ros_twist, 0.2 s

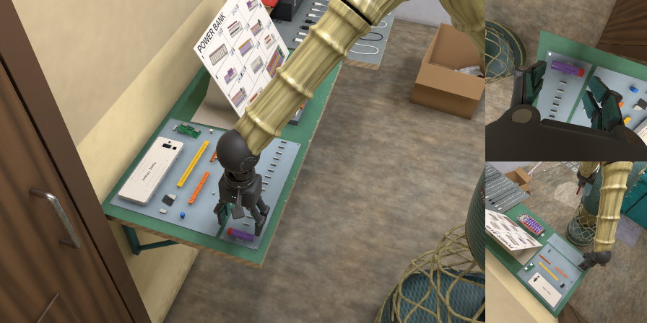R 734 58 53, 0 -1 -100, 96 -27 0, 76. Camera 650 665 926, 8 -67 -74, -100 -9 -3

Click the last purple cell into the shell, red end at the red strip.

twist: {linear: {x: 0.001, y: 0.003, z: -0.007}, angular: {x: 0.01, y: 0.01, z: 0.00}}
gripper: {position: 0.076}
